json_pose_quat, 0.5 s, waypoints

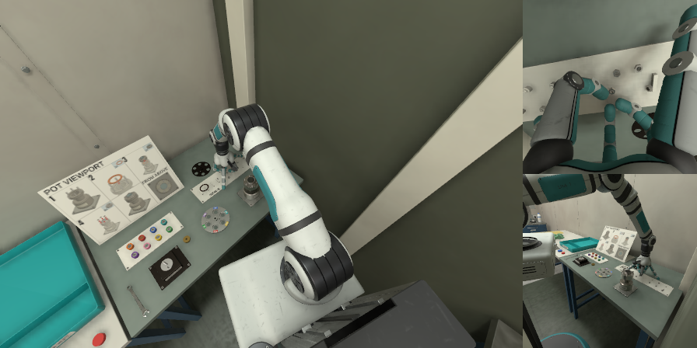R 692 58 23, 0 0 -100, 68 73 0, 17, tips 0 -16 133, 113 -37 129, 10 13 132, -10 13 133, -113 -36 129. Camera 12 158 885, 55 -24 -80, -40 -92 0
{"arm": {"position": [0.692, 0.058, 0.023], "rotation": [0.001, -0.365, -0.931, -0.001], "gripper": 0.017, "thumb": [0.000, -0.016, 0.133], "index": [0.113, -0.037, 0.129], "middle": [0.010, 0.013, 0.132], "ring": [-0.010, 0.013, 0.133], "little": [-0.113, -0.036, 0.129]}}

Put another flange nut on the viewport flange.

{"arm": {"position": [0.688, 0.061, 0.004], "thumb": [0.000, -0.017, 0.133], "index": [0.113, -0.037, 0.130], "middle": [0.010, 0.013, 0.133], "little": [-0.113, -0.037, 0.130]}}
